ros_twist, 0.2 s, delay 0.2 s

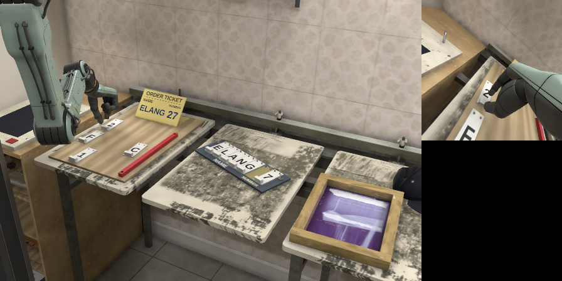R 161 559 62, 3 5 -100, 58 82 6, 8, tips 19 37 148, 21 76 150, 8 52 90, -13 48 79. Base. Camera 294 -1087 800, 15 87 -46, 99 -16 1

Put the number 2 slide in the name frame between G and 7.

twist: {linear: {x: 0.004, y: -0.005, z: -0.026}, angular: {x: 0.00, y: 0.00, z: 0.00}}
gripper: {position: 0.008}
thumb: {thumb_x: 0.000, thumb_y: 0.000, thumb_z: 0.000}
index: {index_x: 0.000, index_y: 0.000, index_z: 0.000}
middle: {middle_x: 0.000, middle_y: 0.000, middle_z: 0.000}
ring: {ring_x: 0.000, ring_y: 0.000, ring_z: 0.000}
cmd_vel: {linear: {x: 0.000, y: 0.000}, angular: {z: 0.00}}
